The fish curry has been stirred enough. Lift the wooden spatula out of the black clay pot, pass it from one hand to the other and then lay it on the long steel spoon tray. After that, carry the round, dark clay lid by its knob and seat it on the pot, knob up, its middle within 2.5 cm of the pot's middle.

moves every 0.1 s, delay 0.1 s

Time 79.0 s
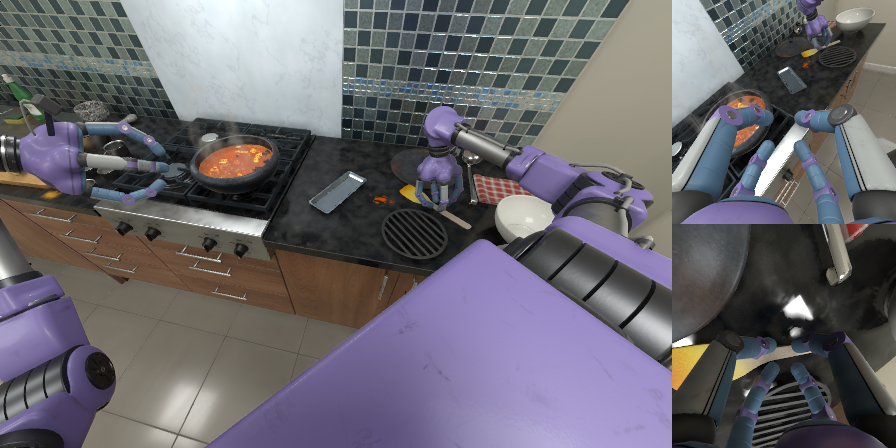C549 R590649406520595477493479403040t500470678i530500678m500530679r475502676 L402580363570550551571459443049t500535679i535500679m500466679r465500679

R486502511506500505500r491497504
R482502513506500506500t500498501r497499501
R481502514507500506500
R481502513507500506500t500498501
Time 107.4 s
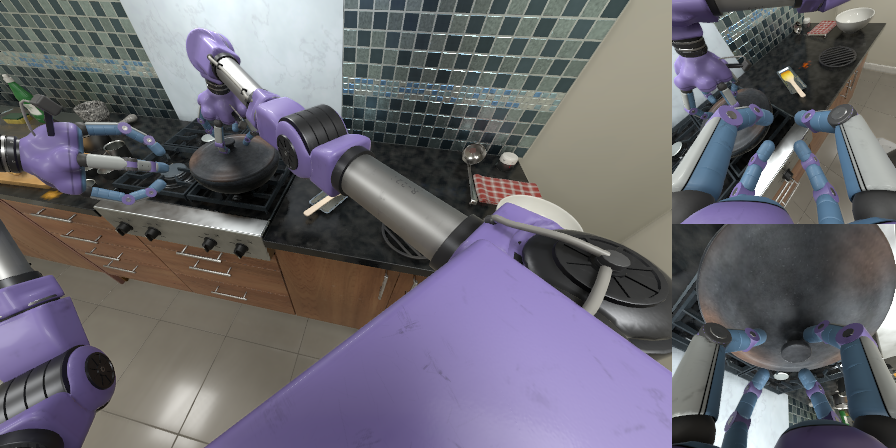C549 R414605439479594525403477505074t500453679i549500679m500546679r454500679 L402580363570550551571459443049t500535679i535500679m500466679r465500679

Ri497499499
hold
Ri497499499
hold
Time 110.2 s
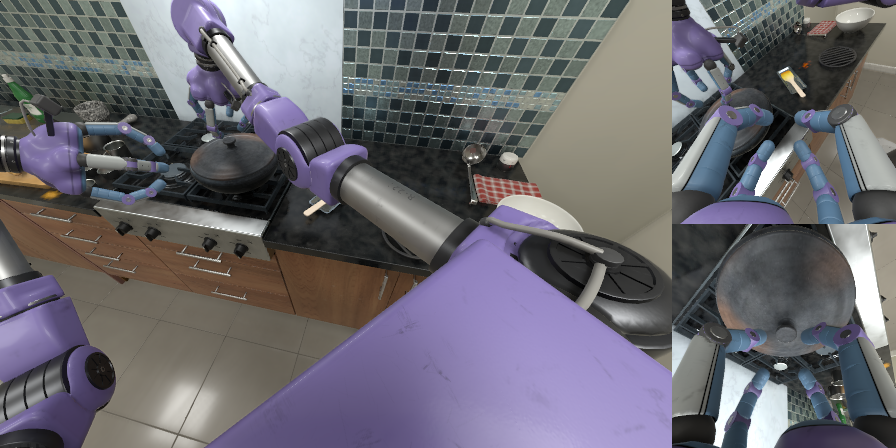C548 R417588434478594527403476504074t500453679i546500679m500546679r454500679 L402580363570550551571459443049t500535679i535500679m500466679r465500679

R530495499503500503500
R536495499504500503500
R543495499504500503500
R546495499504500504500
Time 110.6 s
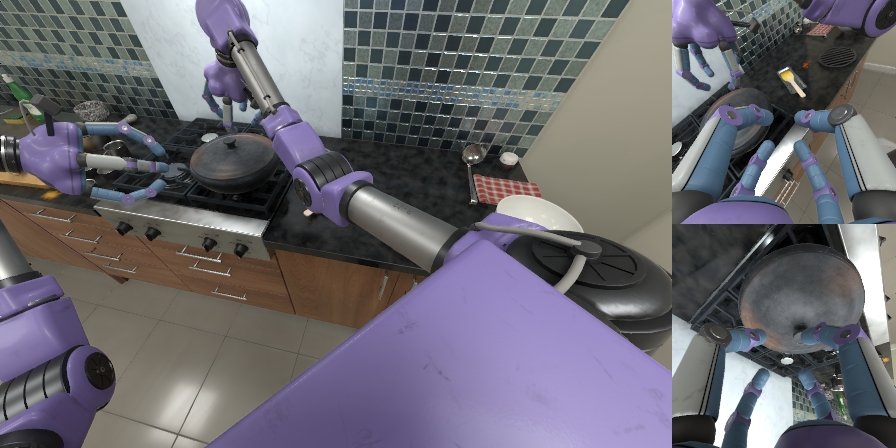C549 R431585434473591532404471503074t500453679i546500679m500546679r454500679 L402580363570550551571459443049t500535679i535500679m500466679r465500679

R546495499504500504500
R541495499503500503500
R533496500502500502500
R520498500501500501500
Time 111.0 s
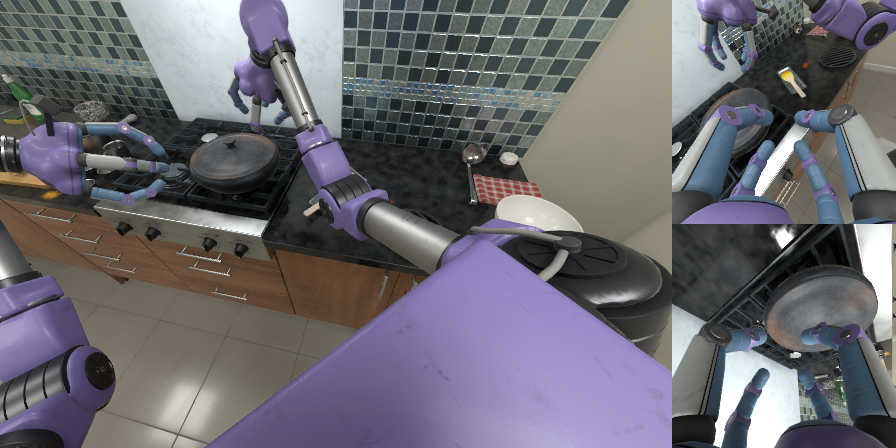C549 R448583434468587538406465501074t500453679i546500679m500546679r454500679 L402580363570550551571459443049t500535679i535500679m500466679r465500679

R508500500
hold
hold
hold
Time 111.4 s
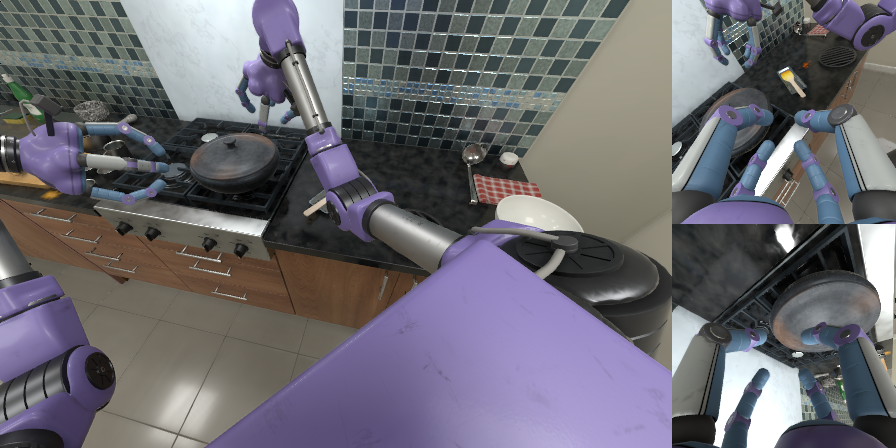C549 R450583434468587538406465501074t500453679i546500679m500546679r454500679 L402580363570550551571459443049t500535679i535500679m500466679r465500679

hold
hold
hold
hold
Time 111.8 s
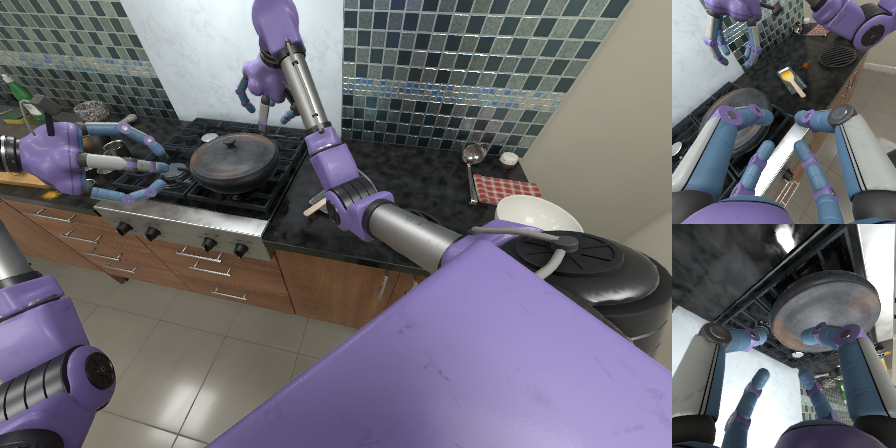C549 R450583434468587538406465501074t500453679i546500679m500546679r454500679 L402580363570550551571459443049t500535679i535500679m500466679r465500679

hold
hold
hold
hold
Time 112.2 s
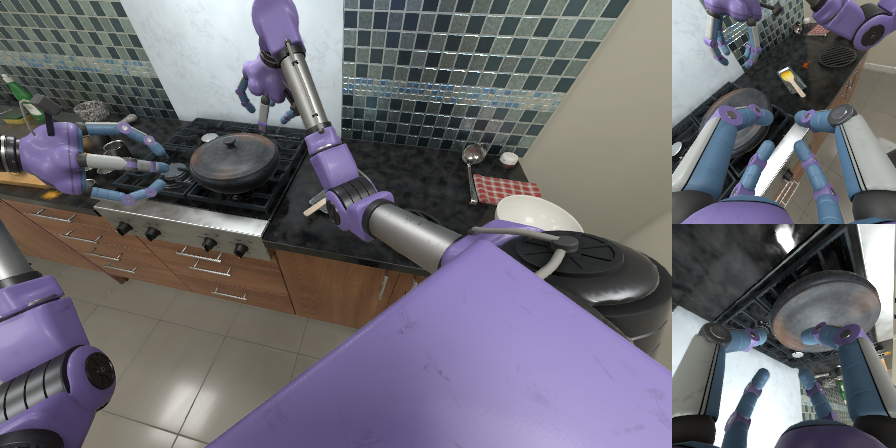C549 R450583434468587538406465501074t500453679i546500679m500546679r454500679 L402580363570550551571459443049t500535679i535500679m500466679r465500679

hold
hold
hold
hold
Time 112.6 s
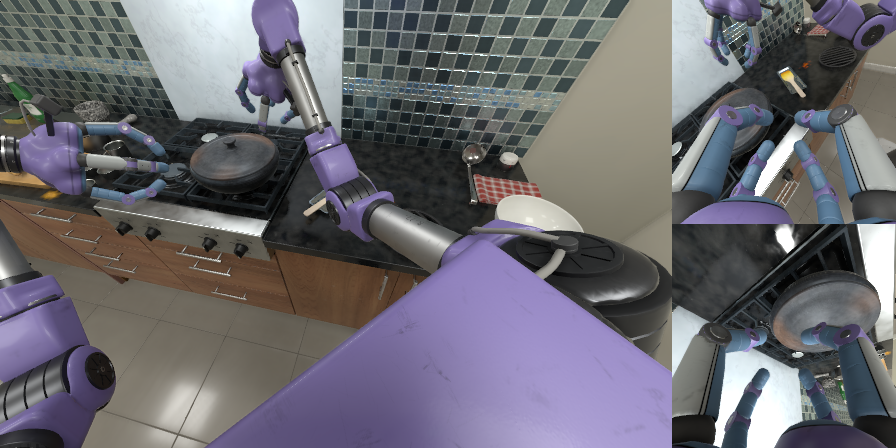C549 R450583434468587538406465501074t500453679i546500679m500546679r454500679 L402580363570550551571459443049t500535679i535500679m500466679r465500679

done
